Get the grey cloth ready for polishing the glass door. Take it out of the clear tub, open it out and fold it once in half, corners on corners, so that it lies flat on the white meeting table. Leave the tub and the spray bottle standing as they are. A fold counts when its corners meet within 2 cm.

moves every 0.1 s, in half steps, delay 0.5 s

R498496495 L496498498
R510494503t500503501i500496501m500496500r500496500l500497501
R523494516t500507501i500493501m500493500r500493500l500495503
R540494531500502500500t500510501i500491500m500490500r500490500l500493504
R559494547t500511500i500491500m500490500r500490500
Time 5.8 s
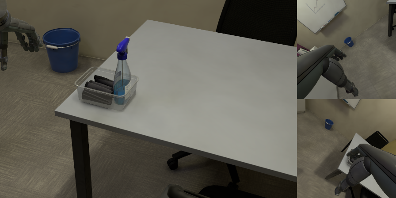C534 R401670554500600500532500595114t518487647i525624648m505625649r485625645l467623622e416586451 L242670679500600500468500405114t518513647i525376648m505376649r485375645l467377622e193675609

R573492561500502500500t500510500i500490500m500489500r500490500l501494503
R582492572501502498500t500510500i500490500m500489500r500490500l500494502
R588492579501504498500t500510500i500490500m500489500r500489500l500493503
R592492584t500511500i500490500m500490500r500489500l500491502
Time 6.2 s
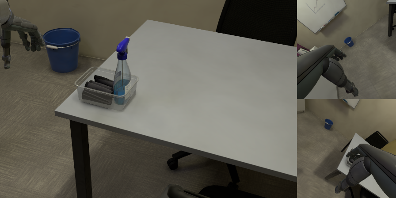C534 R403670556500600500532500595108t518493648i525618650m505619649r485619645l466619624e417591450 L242670679500600500468500405114t518513647i525376648m505376649r485375645l467377622e193675609

R597490584501504498500t500510500i500489500m500490500r500489500l500490501
R597490584t500509500i500489500m500489500r500490500l500490500
R597490584501504498500t500509500i500495500m500495500r500495500l500491500
R595492583t500507500i500495500m500495500r500495500l500495500
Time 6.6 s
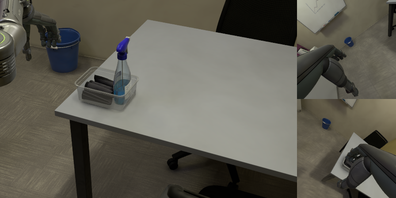C534 R417669567500600500533500594081t518506648i525605649m505605649r485606645l467610628e419618455 L242670679500600500468500405114t518513647i525376648m505376649r485375645l467377622e194675609

R592492579502504496500t500502500m500496500r500496500l500495500
R579492566t500501500m500499500
R560492550500504496500t501513498i500492499m500496499
R538494528t500501500i500499500m500499500l500499500
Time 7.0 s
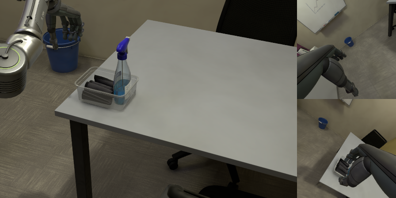C534 R437668584499600500535501594053t518520648i525591649m505591649r485592645l467596630e418640478 L242670679500600500468500405114t518513647i525376648m505376649r485375645l467377622e193675609

Rt500499500
R507494499502502496500
Rt500498500
hold
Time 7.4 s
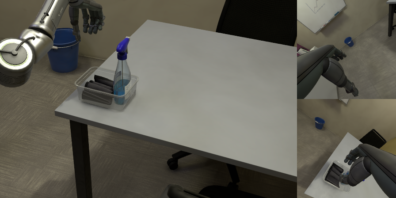C534 R450667595498600500536501593047t518523648i525587649m505588649r485588645l467591630e417643494 L242670679500600500468500405114t518513647i525376648m505376649r485375645l467377622e193675609

hold
R496498498
R496500498 L498502499
R496508498e497514510 L496510498e504510500
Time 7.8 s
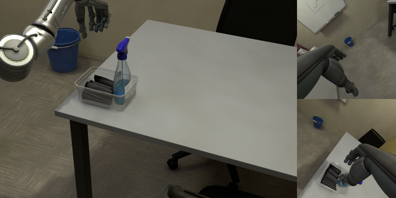C534 R454667598499600500537501593044t518525648i525587649m505587649r485588645l467590630e416643500 L242670679500600500468500405114t518513647i525376648m505376649r485375645l467377622e193675609

R496520498e497528510 L496524498e504524502
R496536498e497544510 L496538498e504540502
R498550499e496554507 L498550499e503550499
R498558499e496560507 L498558499e504556496
R498558499e496560507 L498560499e504556496
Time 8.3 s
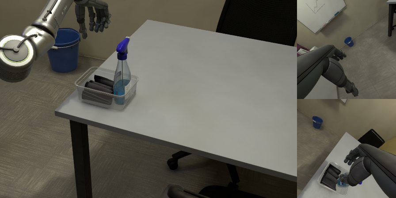C534 R454667598500600500537500593044t518525648i525587649m505587649r485588645l467590630e416643500 L242671679500600500468500405114t518513647i525376648m505375649r485375645l467377622e193676608

R496552498e496558507 L498556499e504554497
R496548498e498554508 L498550499e503550499
R496544498e498552508 L496546498e504548502
R496548498e498554508 L496548498e502550501
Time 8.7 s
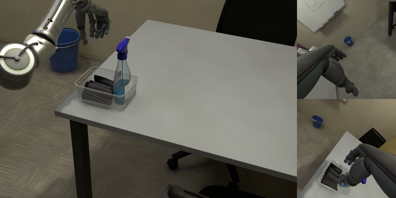C534 R454674598500600500537500593044t518525648i525587649m505587649r485588645l467590630e416649500 L242678679500600500468500405114t518513647i525376648m505375649r485375645l467377622e193682608

R498546499e498554508 L496548498e504550502
R498548499e498554508 L498550499e504552500
R498548499e498554508 L498548499e504550500
R496546498e498552508 L499546497e504548502
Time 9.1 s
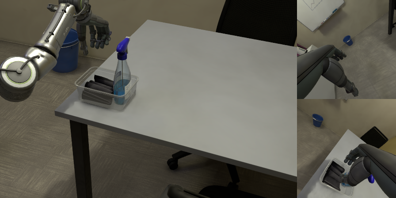C534 R454686598500600500537500593044t518525648i525587649m505587649r485588645l467590630e416661500 L242689679500600500468500405114t518513647i525376648m505376649r485375645l467377622e193694608

R496544498e498552508 L499546497e504548502
R496542498e498550508 L498544499e503548504
R498534499e500546509 L496536498e503542508
R498520499e500532509 L496522498e501528507
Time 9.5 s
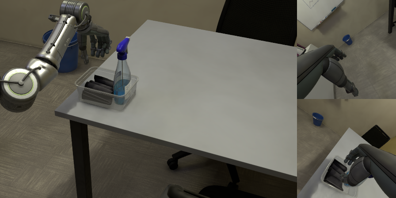C534 R454694598500600500537500593044t518525648i525587649m505587649r485588645l467590630e416668500 L242697679500600500468500405114t518513647i525376648m505376649r485375645l467377622e193700608

hold
R497498496
hold
hold
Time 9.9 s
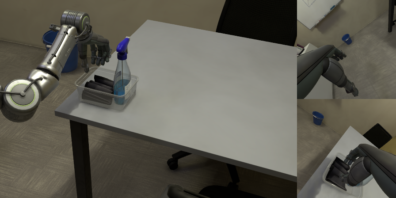C534 R454702598500600500537500593044t518525648i525587649m505587649r485588645l467590630e416677500 L242706679500600500468500405114t518513647i525376648m505376649r485375645l467377622e193709608

hold
hold
R498516499
R500534500
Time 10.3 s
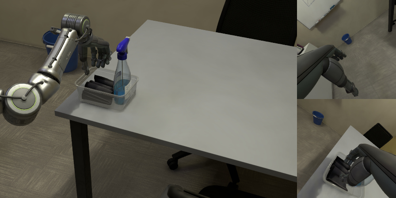C534 R454704598500600500537500593044t518525648i525587649m505587649r485588645l467590630e416680500 L242707679500600500468500405114t518513647i525376648m505376649r485375645l467377622e193713609

R502552501
R503558504
R502560501
R502560501
R502560501
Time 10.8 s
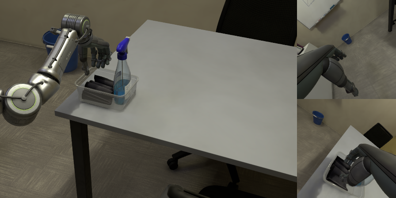C534 R454706598500600500537500593044t518525648i525587649m505587649r485588645l467590630e415682500 L242708679500600500468500405114t518513647i525376648m505376649r485375645l467377622e193713609

R501560503
R501556503
R502548501501498498500
R500528500
